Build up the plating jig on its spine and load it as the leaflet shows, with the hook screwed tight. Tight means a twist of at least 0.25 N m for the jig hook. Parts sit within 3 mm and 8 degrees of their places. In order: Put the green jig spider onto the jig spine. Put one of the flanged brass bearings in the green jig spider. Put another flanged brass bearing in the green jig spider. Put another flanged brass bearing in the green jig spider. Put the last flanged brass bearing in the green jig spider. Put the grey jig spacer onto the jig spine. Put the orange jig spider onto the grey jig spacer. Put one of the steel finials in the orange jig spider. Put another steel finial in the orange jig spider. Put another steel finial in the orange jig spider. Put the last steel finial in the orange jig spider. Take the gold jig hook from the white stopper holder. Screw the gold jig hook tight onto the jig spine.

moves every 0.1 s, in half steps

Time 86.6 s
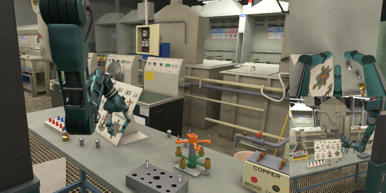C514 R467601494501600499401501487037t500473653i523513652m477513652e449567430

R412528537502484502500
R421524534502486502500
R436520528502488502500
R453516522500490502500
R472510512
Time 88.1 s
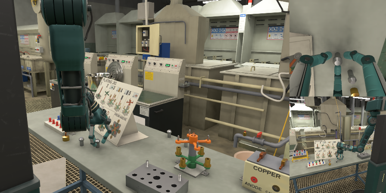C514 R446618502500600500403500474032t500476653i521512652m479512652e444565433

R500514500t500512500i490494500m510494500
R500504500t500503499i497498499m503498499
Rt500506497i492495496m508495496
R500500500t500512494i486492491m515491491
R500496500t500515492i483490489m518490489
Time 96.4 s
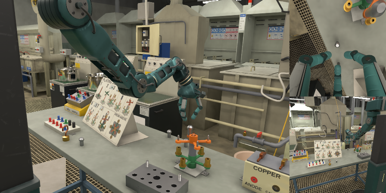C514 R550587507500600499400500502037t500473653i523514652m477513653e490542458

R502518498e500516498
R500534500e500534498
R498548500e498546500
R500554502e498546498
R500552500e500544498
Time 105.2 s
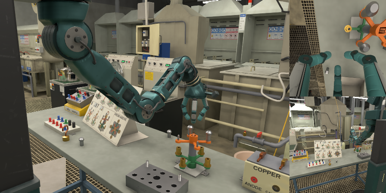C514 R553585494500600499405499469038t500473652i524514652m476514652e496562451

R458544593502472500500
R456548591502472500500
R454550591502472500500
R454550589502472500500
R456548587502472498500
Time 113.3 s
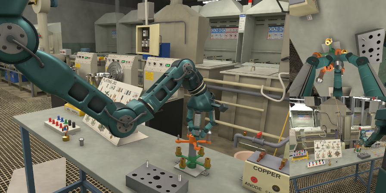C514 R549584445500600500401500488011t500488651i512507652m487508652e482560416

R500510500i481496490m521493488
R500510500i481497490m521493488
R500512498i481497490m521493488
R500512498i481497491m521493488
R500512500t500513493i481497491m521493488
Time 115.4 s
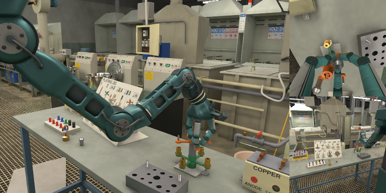C514 R549591445500600500401500488016t500485652i515508652m485509652e480563415

Rt500492500i506504500m494503500
Rt500489501i509505501m492505501
Rm493504500
Rt500495501
Rt500498500
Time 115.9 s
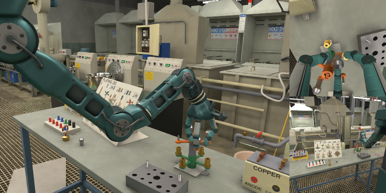C514 R549591445500600500401500488037t500473652i524514653m476514652e480563415

hold
R500496500
R500482500
R498462502
R491446505
R476442513
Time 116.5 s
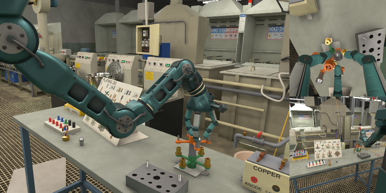C514 R548582445500600500401500488038t500473652i524514653m476514652e482561416

R450458528
R424478540500498500500
R409500549
R405512550
R405520548500498502500
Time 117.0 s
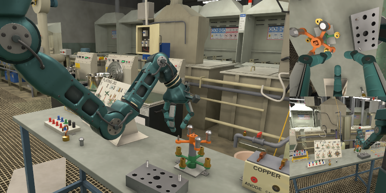C514 R527580457501600500401501487038t500473652i524514653m476514652e472565422

R405522548
R405524548
R405526548500498502500
R407526548
R407526548500498500500
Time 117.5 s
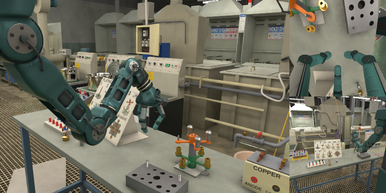C514 R502586469501600500401501485038t500473652i524514653m476514652e457572426

R407526548
R405526546
R405526546500498502500
R405526548
R407526548
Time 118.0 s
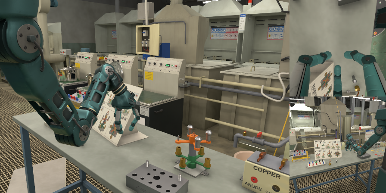C514 R477593482501600500401501484038t500473652i524514653m476514652e443575429

R405526548500498500500
R405526546
R405526546
R407526548502498502500
R407526548
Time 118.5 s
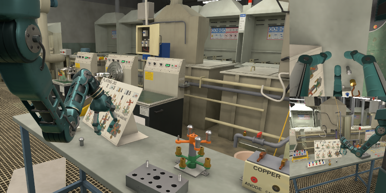C514 R452600494501600500402501483038t500473652i524514653m476514652e431575433

R405526548
R407524546500498500500
R414524541
R427520537
R444514527
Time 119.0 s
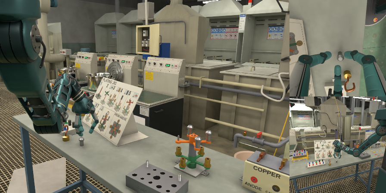C514 R430606505501600500402501482038t500473652i524514653m476514652e420570439

R463508517
R483504508
hold
hold
hold
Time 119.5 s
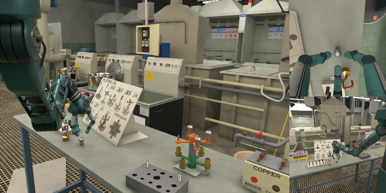C514 R427607506501600500402501482038t500473652i524514653m476514652e418568441

hold
R502516500500498502500
R502534500
R502548500
R500552500t500502500i497498500m502499500
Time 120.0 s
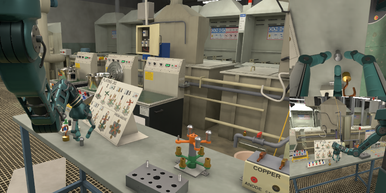C514 R427615507500600500402500481038t500473652i524514653m476514652e419569439

R500544500t500508500i492496500m507496500
R500530498t500511500i489494500m510494500
R500516500t500512500i489494499m510494500
Rt500505500i495497499m509495500
R500500500t500505500i498499500m504498500
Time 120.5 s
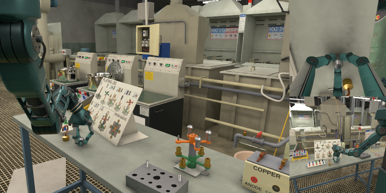C514 R427620507500600500402500481015t500485653i514508653m486508653e419570438

Rt500503498i494497497m504498497
R500498500t500508495i488493493m510494493
R500484500t500510494i485491491m513492491
R504466499500502500500i486492492m512493493
R523454491500504500500
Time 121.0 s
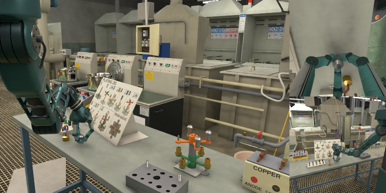C514 R427616506500600500402500482012t500486652i513507652m487507652e419570439

R549448480500508500500t500510495i485491492m512493493
R572452471500510500500t500512494i484490490m514492491
R587458465500512500500t500513493i482489489m516491490
R596466462498514500500t500514493i481489488m517490490
R598472462498514500500
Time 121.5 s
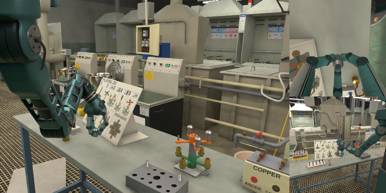C514 R448605498500600500400500492011t500486651i512507652m488507651e427572436

R596474462498514498500
R596474462500516498500
R596476460500516500500
R598478460500514500500
R598476460500514500500
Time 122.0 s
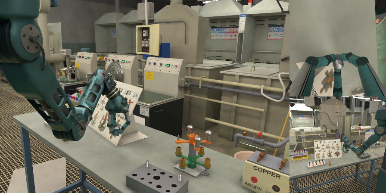C514 R474599488500600500400499505011t500487651i512507652m488507651e439573433

R596474460498516498500
R594474458498516498500
R594474458500516500500
R594472458500518500500
R593468456500520498500
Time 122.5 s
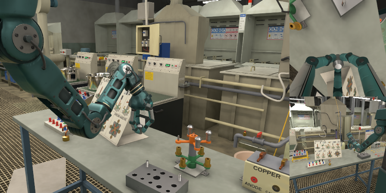C514 R499592477499600500402499521011t500487651i512507652m488507651e452570433

R591468453500520498500
R591468451500520500500
R591470451500522500500
R589472451498524498500
R581476454498522498500
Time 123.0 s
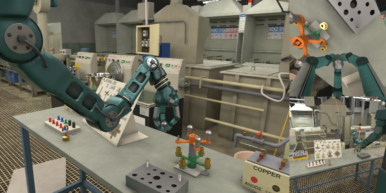C514 R523584464500600500408500540011t500487651i512507652m488507651e467563431

R570482461500520500500
R555490469500514500500
R537496479500510498500
R517500490
R506498497
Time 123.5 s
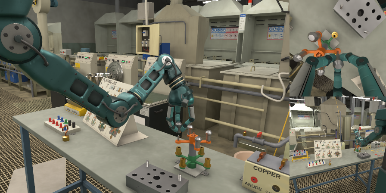C514 R534582458500600500413500549011t500487651i512507652m488507651e475558429

Ri481488487m517491490
Ri481488487m517491490
Ri481488487m517491490
R498504502i481488488m517491490
R498510502i481488488m517491490
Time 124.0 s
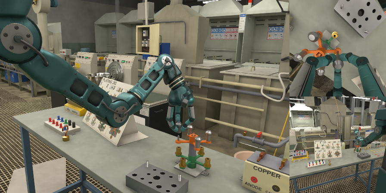C514 R533583459500600500413500549011t500486651i512507652m488507651e475558429

R500512502i481488488m517491490
R500512500i481488488m517492490
R500510500i481488488m517492490
R500510498i481488488m517492490
R500512500i481488487m517492490
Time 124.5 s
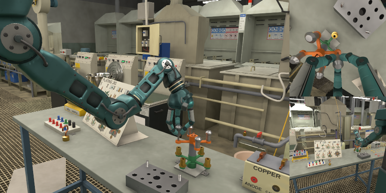C514 R534586459500600500413500549011t500486651i512507652m488507651e474559429

R500512500i481488487m517492490
R500512500i481487487m517492490
R500510498t501513493i481487488m517492490
R500510498t501513493i481487488m517492490
R500510498t501513493i482487487m517492490
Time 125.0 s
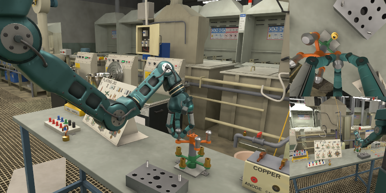C514 R534589458500600500413500549011t500486651i512507652m488507651e474560428

R498512498t501513493i481487487m517492490
R498512500t501513493i481487487m517492490
R500508500t501513493i482487487m517492490
R500504500t501513493i482487487m517492490
Rt501513493i482487488m517492490
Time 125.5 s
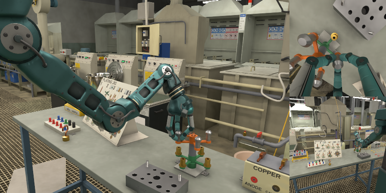C514 R534591458500600500413500549011t500486651i512507652m488507651e473561427

Rt501513493i482487488m517492490
Rt501513493i482487488m517492490
Rt500507497i490493494m510495495
Rt500501500i499499500m501499500
Rt500499500i501500500m499500500
Rt500499500i501501500m499501500
R500502500t500498499i501501499m499501499
